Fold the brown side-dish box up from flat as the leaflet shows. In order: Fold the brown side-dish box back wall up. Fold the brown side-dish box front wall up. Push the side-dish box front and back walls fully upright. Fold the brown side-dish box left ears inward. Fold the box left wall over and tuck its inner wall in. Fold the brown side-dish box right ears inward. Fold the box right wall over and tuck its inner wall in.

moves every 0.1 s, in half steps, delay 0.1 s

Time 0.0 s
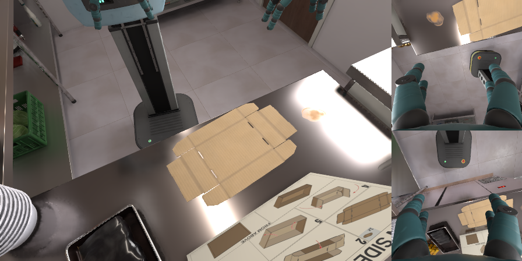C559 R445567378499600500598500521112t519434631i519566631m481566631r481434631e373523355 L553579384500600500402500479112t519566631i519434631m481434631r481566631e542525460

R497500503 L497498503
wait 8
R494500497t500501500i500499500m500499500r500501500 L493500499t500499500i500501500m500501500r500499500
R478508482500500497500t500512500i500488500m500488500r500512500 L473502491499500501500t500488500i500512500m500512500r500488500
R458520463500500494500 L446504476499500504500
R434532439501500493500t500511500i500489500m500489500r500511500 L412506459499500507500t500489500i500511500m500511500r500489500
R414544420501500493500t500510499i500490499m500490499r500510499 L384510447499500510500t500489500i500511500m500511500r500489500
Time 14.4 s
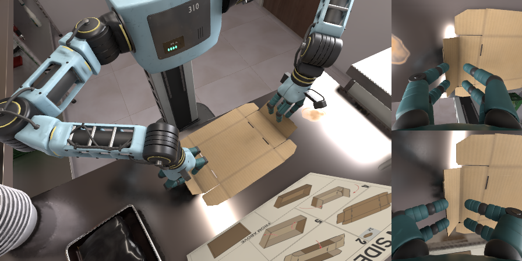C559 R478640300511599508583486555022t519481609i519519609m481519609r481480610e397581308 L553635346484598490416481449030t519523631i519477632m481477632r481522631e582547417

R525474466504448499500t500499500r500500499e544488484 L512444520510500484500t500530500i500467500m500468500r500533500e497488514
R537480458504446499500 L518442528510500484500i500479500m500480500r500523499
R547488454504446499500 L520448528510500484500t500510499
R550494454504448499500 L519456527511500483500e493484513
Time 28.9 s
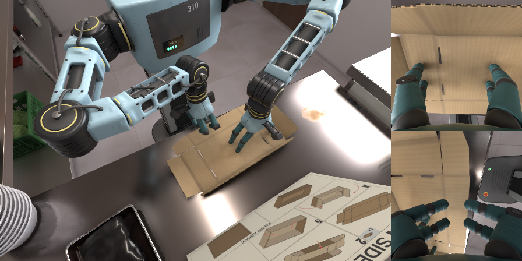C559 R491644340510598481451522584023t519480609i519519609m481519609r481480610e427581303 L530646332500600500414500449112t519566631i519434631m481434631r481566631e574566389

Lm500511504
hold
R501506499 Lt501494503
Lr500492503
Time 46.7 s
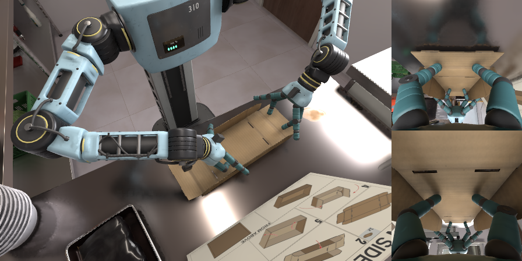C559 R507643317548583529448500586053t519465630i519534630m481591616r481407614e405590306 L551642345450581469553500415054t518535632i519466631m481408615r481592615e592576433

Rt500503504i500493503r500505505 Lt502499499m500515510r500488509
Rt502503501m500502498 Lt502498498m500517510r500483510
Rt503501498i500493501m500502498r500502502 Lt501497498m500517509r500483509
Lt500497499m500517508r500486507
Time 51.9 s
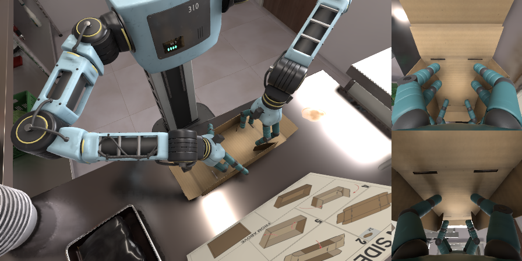C559 R506643317547583531448498585050t518466630i519533632m481591617r481409616e405590306 L533641333482598490552500415059t519538631i519462631m481463631r481537631e580560399

Rt501500501i500504498r500502503 L540496525510500484500
Ri500506498r500505505 L560494536512500481500
Rt501498501r500505504 L567492540512500479500
Rt501496502 L563494538514500477500
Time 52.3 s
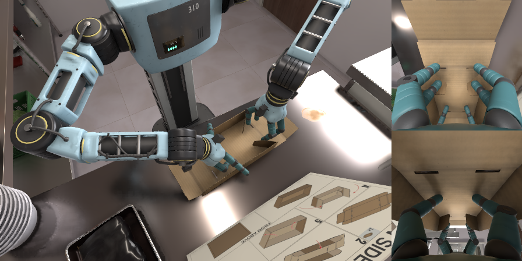C559 R507643317548583529449500586051t518468630i519535629m481595612r481408616e405590306 L539640337489599494552500415059t519538631i519462631m481462631r481537631e581559401

Rt501494503i500503502r500501501 L549494530512500479500
hold
Rt500498500i500499502m500498502r500498497
Rt500496499i500498503m500499501r500498498
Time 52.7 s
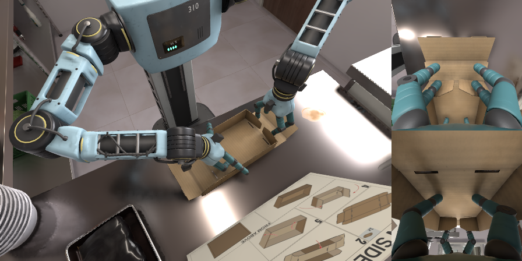C559 R507643317549583528449501586051t518467632i519534630m481596612r481409616e404590306 L546639342499600499552500415059t519538631i519462631m481462631r481537631e581557404

Rt501495498i500496502
Ri500495503m500499501r500502501
Rt501496500i500495503
Rt501498501
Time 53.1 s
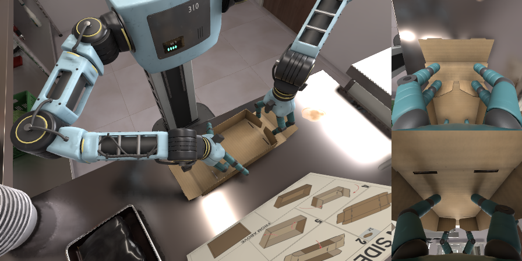C559 R506643317547583530448499585053t519464630i519533631m481595612r481407614e405590306 L546639342500600500552500415059t519538631i519462631m481462631r481537631e581556404

hold
L503502500
Rt499504502i500503499m500497503r500500501
Rt499506502i500504498m500497502r500502503
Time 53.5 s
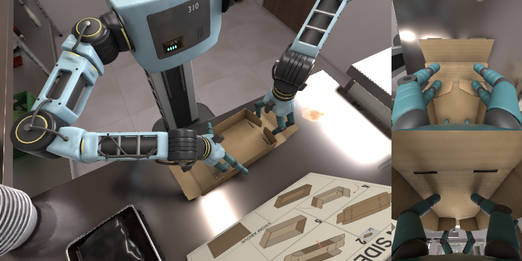C559 R506643317547583530448498585053t519464631i519533632m481595612r481410616e405590306 L546639342500600500552500415059t519538631i519462631m481462631r481537631e581556403

Rt498508502i500506497m500499501r500504505 L501500501
Rt499507501i500504497r500502502
Rt500505500i500502498m500495504r500500499
Rt502502499i500499500m500493506r500495495
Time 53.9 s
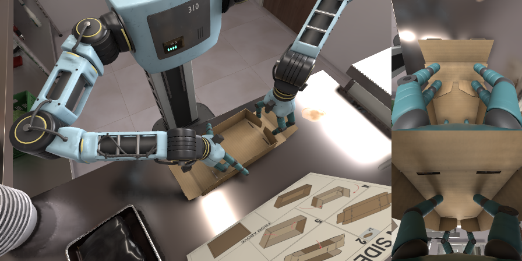C559 R507643316548583528449501586053t517468632i519537629m481597610r481410617e404590306 L547640342500600500552500415059t519538631i519462631m481462631r481537631e581556404

Rt502497499i500496503r500495495 L503500503
Rt504495498i500494503m500493506 L517494511e505492515
R501520504t504495498i500494503m500494506 L537488525
R503522503t505496499i500494503 L564486540
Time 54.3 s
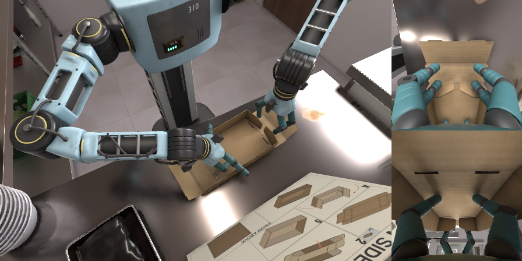C559 R506643317548583529448500585054t518465630i519535630m481591616r481405612e404590306 L548639342500600500552500415059t519538631i519462631m481462631r481537631e581556404

R503524503t504498500i500494503 L587490553e540522586
R504526501t502501503i500493503m500498502 L597506560e543536594
R504528501 L599524559e540550591
L574544544e531554566
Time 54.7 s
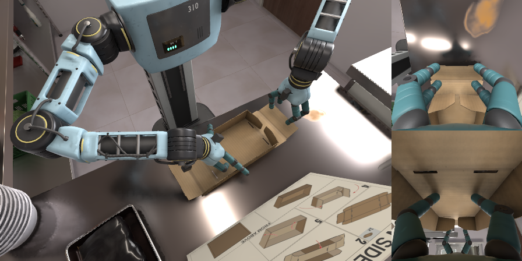C559 R506643317547583530447500585054t521463630i519533632m481590617r481404612e405590306 L560638350499600499552500415059t519538631i519462631m481462631r481537631e586558416

Rt497503500i500501499m500505495r500503503 L546554527
Rt495506500i500502498 L520548508
Rt494508498i500503497m500505495 L504532499
Rt495507499i500501498r500502502 L494514494
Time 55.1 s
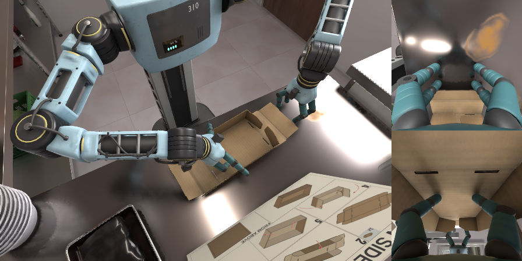C559 R507643317547583529448500586053t517466631i519535630m481594613r481404612e405590306 L567645355499600500552500415059t519538631i519462631m481462631r481537631e590565423

Rt498505499i500499500r500502501 L487500493500498500500
Rt502499501i500494503r500503503 L486490492496500507500
L484482490492500514500
Rt505493501m500497503r500506506 L483478489489500520500
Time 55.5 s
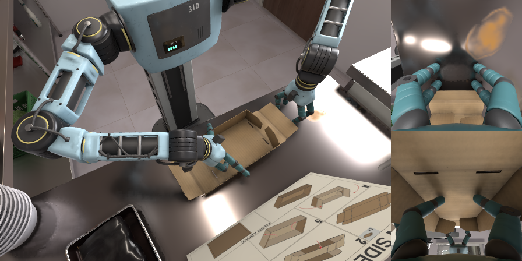C559 R507644317548583529448500585049t515470631i519535628m481596611r481403611e405590306 L565645354497600498553500415059t519538631i519462631m481462631r481537631e590566423

Rt507490500i500494503m500498502r500510509 L480478486489500520500
Rt508487500i500494503r500513511 L471490481493500510500
Rt508486500i500494503m500499501r500514512 L467506477501500499500
R501528499t508487500i500493503m500498501r500515512 L463520475508500489500m500501500
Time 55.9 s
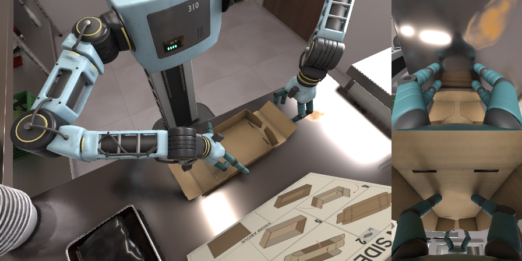C559 R507643318548583529448501585051t520465630i519533630m481595613r481407614e405590306 L562642352490599494553500415059t519538631i519462631m481462631r481538631e591566425

Rt505489501m500497502r500514511 L464526474512500481500
L468524475511500483500
L474516478
L481502482496500504500
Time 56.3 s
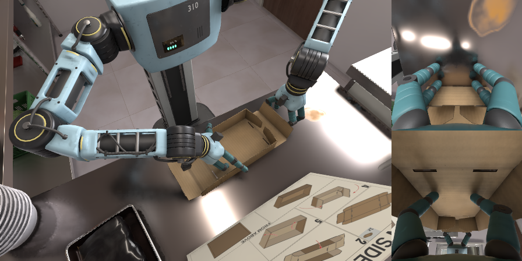C559 R506643318548583528447502585055t523461631i519532632m481591615r481412619e404590306 L557645349498600499553500415059t519538631i519462631m481463631r481538631e588565415

L486490486488500519500r500500501
L487480488481500534500
L483474486477500541500
L474474481474500544500
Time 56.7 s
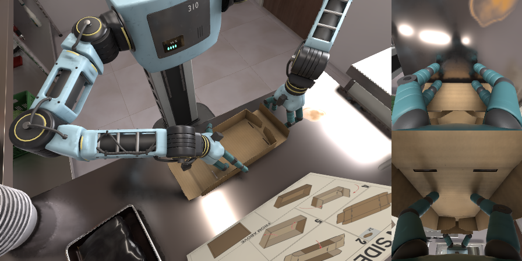C559 R506643318548583528448502585054t523461631i519532632m481591616r481411618e404590306 L555644348489599493553500415059t519538631i519462631m481463631r481538631e589566416

Rt493506500i500503499r500496496 L464474474473502546500m500499500
Rt492510499i500505497m500499502r500497497 L456480468474502544500
Rt493514498i500506497m500496504r500498497 L456484468475500543500r500499500
Rt494514497i500508498r500502501 L463478472477500541500
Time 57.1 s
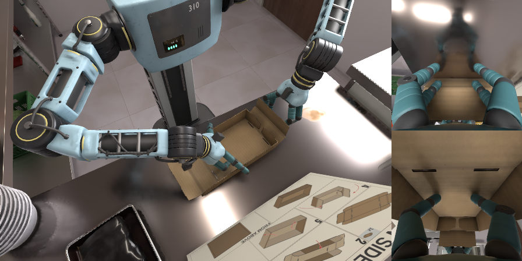C559 R507643317548583528448501586050t517467631i519533629m481593614r481406613e405590306 L549639344467592480552500415059t519538631i519462631m481462631r481538632e591570425

Rt497508498i500507501 L471464481475500540500
Rt500500501i500500503r500501501 L480468486481500529500
hold
L494490494495500509500
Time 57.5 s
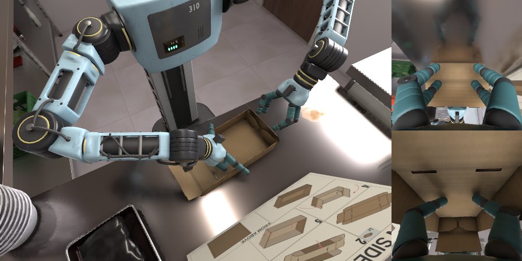C559 R507644317547583530448499586042t514475629i519534628m481592615r481408615e405590306 L545635341450581470553500415059t519538631i519462631m481462631r481537631e592574429

Rt506488501i500497503m500501499 L497498497r500501500
Rt508481501i500494503m500502498 Lr500501499
Rt508474500i500494503m500503497r500503504
Rt509470498i500493502r500505505
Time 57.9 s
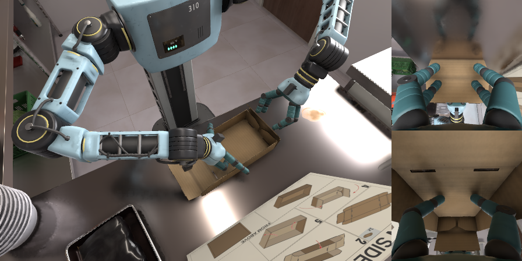C559 R507643318547583530448500585045t518470630i519531629m481592615r481408614e405590306 L544634341448580468553500415059t519538631i519462631m481462631r481538631e592575430

Rt509472498i500495503
Rt506479498i500498502m500499500r500506505 L501504493
L501504490e498490493
Lm500501500e498492493
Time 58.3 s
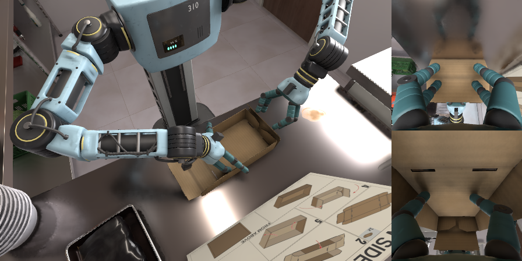C559 R507643318548583529448501585070t525445629i519531631m481592614r481409616e405590306 L544634341448579468553500415059t519538631i519462631m481462631r481538630e592575430

L500504492r500500501
Ri500506500m500500501r500498498
Ri500509500m500498503
Ri500512500m500495505r500499499
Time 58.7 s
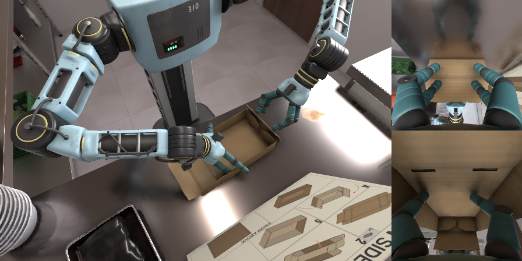C559 R507643318548583528448501585070t525444629i519531631m481592615r481408616e405590306 L544634341448579468553500415059t519538631i519462631m481462631r481537631e592574429

Ri500514500m500496503r500501500
Rr500502501 Lr500501500
Ri500511501m500499501
hold
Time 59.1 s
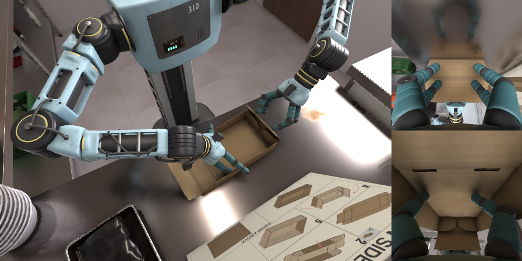C559 R507643317548583527448502586072t525445629i519533629m481590617r481409615e405590306 L544634340448579468553500415059t519538631i519462631m481463631r481537631e592574429

Rt496506502i500499500m500495504r500504504
Rt493525501m500489508r500510508
hold
Rt496522501i500499501 Lr500502500
Rt498513500i500499502
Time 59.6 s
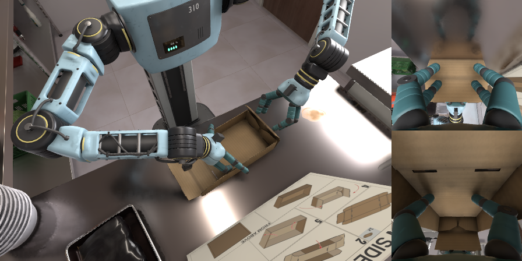C559 R507643317548583528449501586059t518458631i519534629m481590617r481412618e405590306 L544634340448579468553500415059t519538631i519462631m481463631r481537631e592574429

Rt498511499
Rt498512498i500498503
hold
Ri500501501
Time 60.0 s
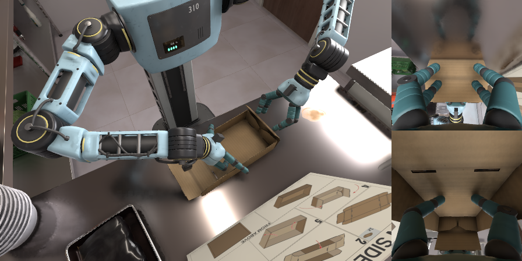C559 R507643318548583529449500586043t516474630i519533629m481589618r481411618e405591306 L544634340448579468553500415059t519538631i519462631m481463631r481538631e592574429

hold
Ri500503502
hold
Ri500502503
Ri500501503 Lr500500501
hold
L496500496
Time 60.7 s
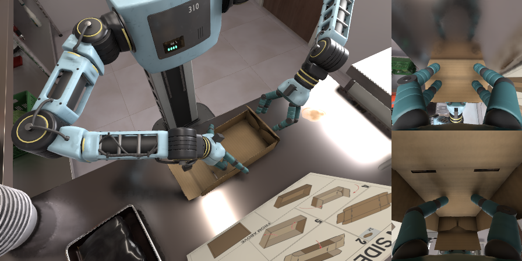C559 R507643318548583529448500586039t515478629i519532629m481588618r481411617e405590306 L544634340448579468553500415059t519538631i519462631m481463631r481538631e592574429

L486498489
L471498481501500499500
L464504474507500490500r500500499
L461514474512500479500
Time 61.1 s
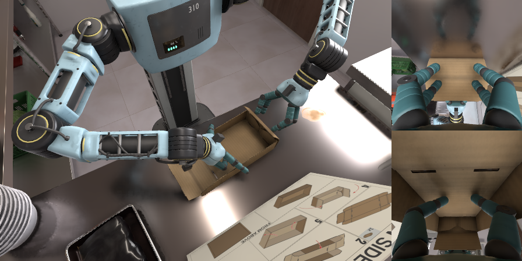C559 R507643318548583529448500586038t515478629i519532629m481588618r481411617e405590306 L543634340448580468553500415059t519538631i519462631m481463631r481538632e592574428

L467522477512500467500
L474528478510498457500
L486522483502496455500m500499500
L493512487493494455500
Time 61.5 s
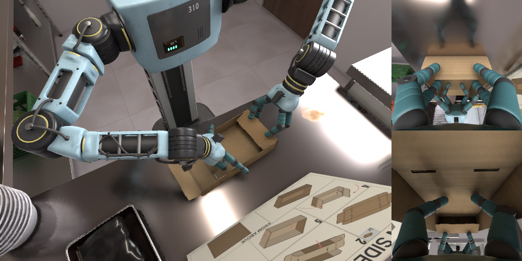C559 R507643318548583529448500586038t515478629i519532629m481588618r481411617e405590306 L538636336460587473553498415059t519538631i519462631m481463631r481538631e590569418

L497502492489492459500
L498500493488492461500
L498500493487492462500
L498502493487492462500m500501501
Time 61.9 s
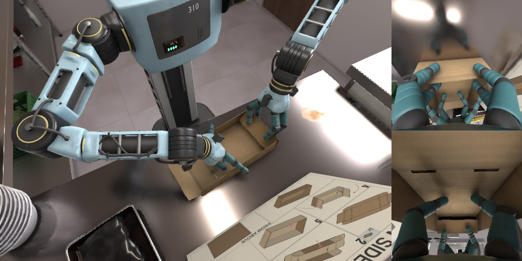C559 R507643318548583529448500586038t515478629i519532629m481588618r481411617e405590306 L537637335481593469554483417059t519537631i519462631m481462631r481538631e587562413

L497502494487488465500
L499502496485486466500
L499504499484484468500
L499504499482484469500
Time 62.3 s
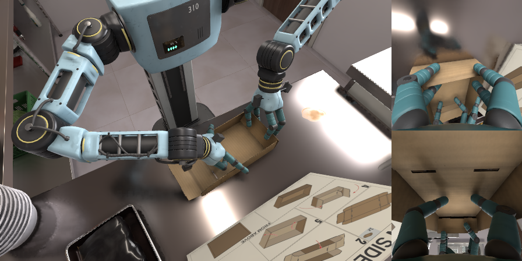C559 R507643318548583529448500586038t515478629i519532629m481588618r481411617e405590306 L538637334501592462554467422059t519537631i519462631m481462631r481538631e583557408

L499504499482484469500e469480457
L499504499481484471500
L503506500478480474500
L506510503474474475500m500500499
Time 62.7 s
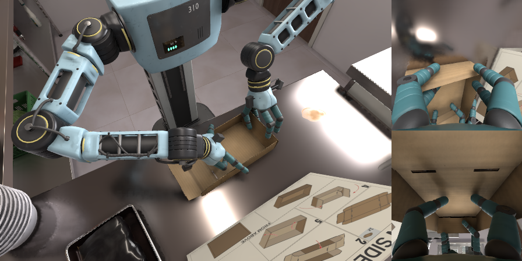C559 R507643318548583529448500586038t515478629i519532629m481588618r481411617e405590306 L538637334519587455553452430059t519537631i519462631m481463632r481538631e579555402

L509512505470470477500
L509510505468472478500
L510506507478486479500e472506462
L513502507490502479500
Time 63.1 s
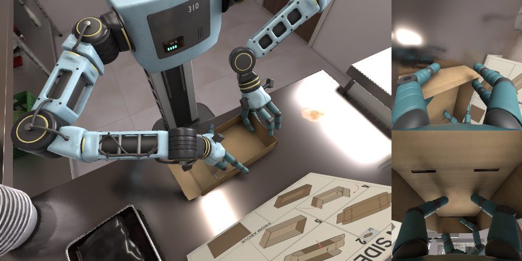C559 R507643318548583529448500586038t515478629i519532629m481588618r481411617e405590306 L539638335537576447555436446059t519537631i519462631m481463631r481538631e575556395

L516502504503512483500
L516500501511516488500
L513502501513512493500
Lm500502501
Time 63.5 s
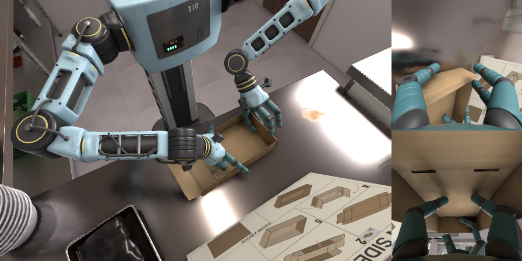C559 R507643318548583529448500586038t515478629i519532629m481588618r481411617e405590306 L541638336542571444548430448059t519537631i519462631m481461631r481538631e573555393

Lm500503501
L506502500504502499500m500504501
L508508497514502505500
L511514494527500512500m500505500
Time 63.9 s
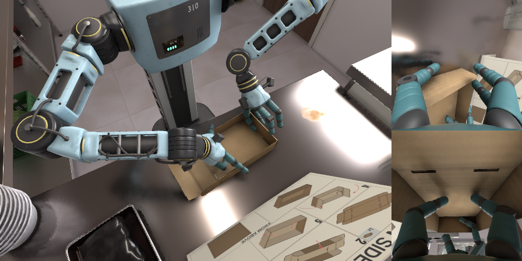C559 R507643318548583529448500586038t515478629i519532629m481588618r481411617e405590306 L541638336542572445546431444059t519537631i519462631m481460631r481538631e574554394

L514518491537500519500
L515520490539500523500r500499500
L514524491531500519500e510504510
L511530494523500514500e504508501
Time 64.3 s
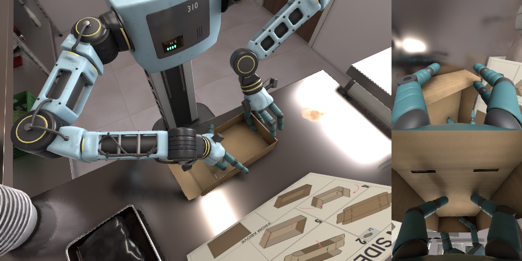C559 R507643318548583529448500586038t515478629i519532630m481588619r481411617e405590306 L541639336536582455551442436059t519537631i519462631m481462631r481543630e575554396

L510530496r500489502e501508496
Lr500485503e501508496
Lm500503499r500481503
Lr500478503
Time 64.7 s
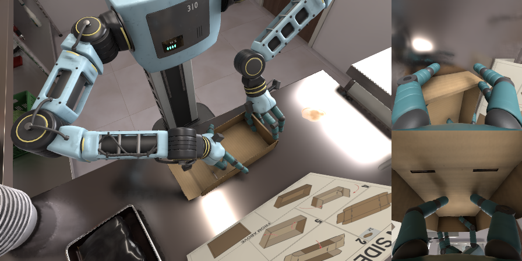C559 R507643318548583529448500586037t515478629i519531630m481587619r481410617e405590306 L542641335532586460554448434059t519537631i519462631m481463631r481550629e576554397

Lr500475503
Lr500473503
Lr500471502
L507522496r500469501
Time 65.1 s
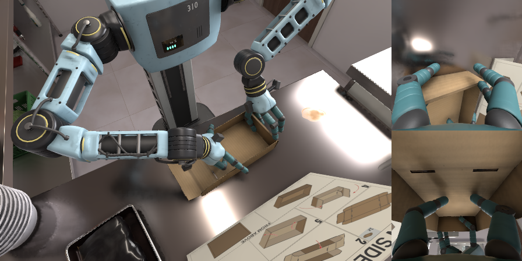C559 R507643318548583529448500586037t515478629i519531630m481587619r481410617e405590306 L542640335533585459553447434059t519537631i519462631m481462631r481549630e576554397

L500510494506500500500r500467500
L491498495499498499500r500466500
L489492497496498496500r500465499
L487488499496500496500r500466497
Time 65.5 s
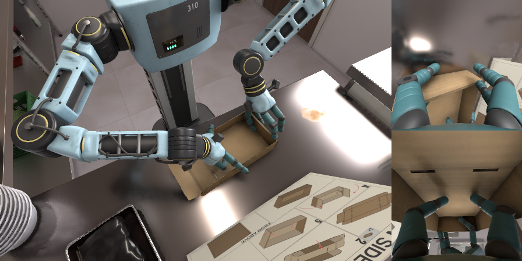C559 R507643318548583529448499586038t515478629i519532630m481587619r481410617e405590306 L542640335534584457553445435059t519537631i519462631m481463631r481545632e575553396

L487492502m500499500r500469495
L493498502
Lm500497501r500481495
Lr500506500
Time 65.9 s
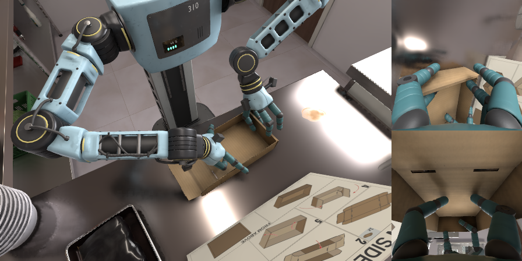C559 R507643318548583529448499586038t515478629i519532630m481588619r481410617e405590306 L540638335536582455552442437059t519537631i519462631m481464631r481516630e574553395

Lr500517502
Lr500522502
Lr500520501
L500502497500500500500r500512500
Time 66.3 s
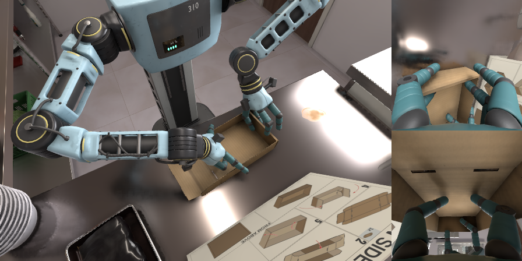C559 R507643318548583529448499586038t515478629i519532630m481588619r481410617e405590306 L540638335535582455552443436059t519537631i519462631m481462631r481530631e574552395

L501498499506500503500r500506500
L501494499517500508500r500501500
L501488499527502515500
L501486499534502519500
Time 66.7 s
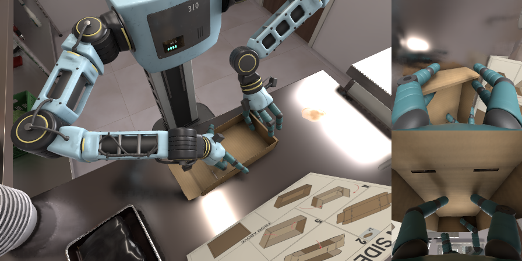C559 R507643318548583529448499586038t515478629i519532630m481588619r481410617e405590306 L540637335534585459553447434059t519537631i519462631m481462631r481538631e575552396

L501484499537504522500
L500484497537504522500e506500508
L499484499537504522500
L499484501537504522500
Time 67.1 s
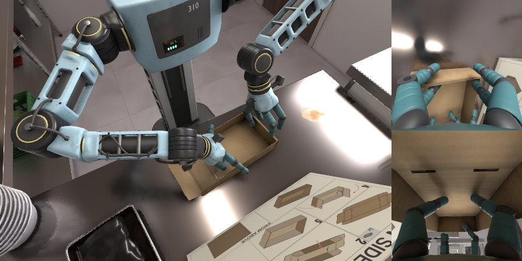C559 R507643318548583529448499586038t515478629i519532630m481588619r481410617e405590306 L540635336525593473556464426059t519537631i519462631m481462631r481538631e576552398

L499484501537504522500
L500486503539504523500
L504490504534508522500
L510496507527512518500
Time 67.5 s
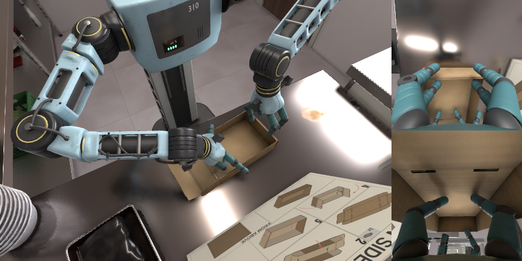C559 R507643318548583529448499586038t515478629i519532630m481588619r481410617e405590306 L539633337513599492558485420059t519537631i519462631m481462631r481538631e576554398

L514504505517514511500
L511510503
L509516503
L510522504
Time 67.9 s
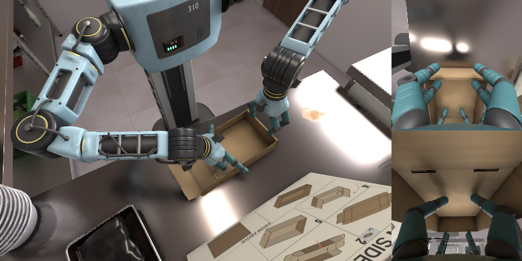C559 R507643318548583529448499586038t515478629i519532630m481588619r481411617e405590306 L540632338505600503554499416059t519537631i519462631m481462631r481538631e577556397

L510524504m500500499
hold
L509514503
L507500501
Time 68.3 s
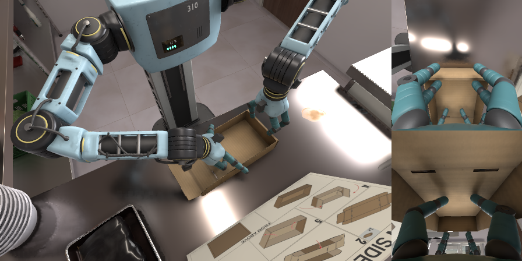C559 R507643318548583529448500586038t515478629i519532630m481588619r481410617e405590306 L540633338504600502554499416059t519537631i519462631m481462630r481538630e578557398

L500494497506502497500m500500501
L490498490r500499502
L484526488
L486574489r500500501
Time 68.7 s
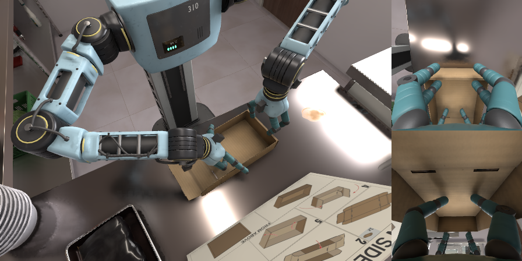C559 R507643318548583529448499586038t515478629i519532630m481588619r481411617e405590306 L540632338505600503553500415059t519537631i519462631m481462631r481538631e577557397

R500516497 L491602495r500500499
R499496499 L501600499r500500499e497538477
R496468496496500504500 L504574501e498526487
R491434495490500513500
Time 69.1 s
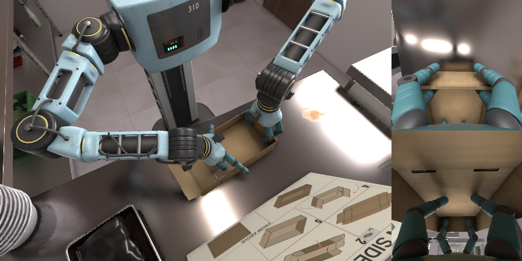C559 R507643317547583529448499586038t515478629i519532630m481588619r481411618e405590306 L538644336506600504553501415059t519537631i519462631m481462631r481537631e576562392

R480412489485498522500i500500498
R464412477481498531500i500500498 L501530504m500501501
R444434463478498537500i500500499m500498501 Lm500501502r500500502
R427460452477500539500e494454500
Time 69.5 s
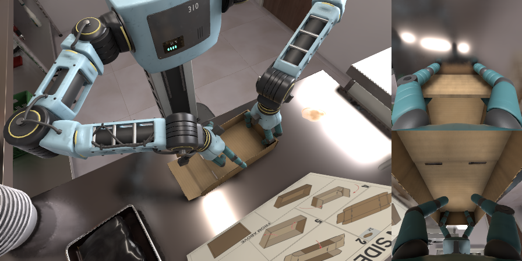C559 R504633316540588524448500585039t515478629i519533630m481581623r481419624e406585305 L538646336504600503553500415059t519537631i519462631m481462630r481538630e576562393

R415484444475500540500i500501501e487462504
R410500441477500541500 Lm500501503
R415508444475498543500 Lr500501503
R430510452475498543500 Lm500502503
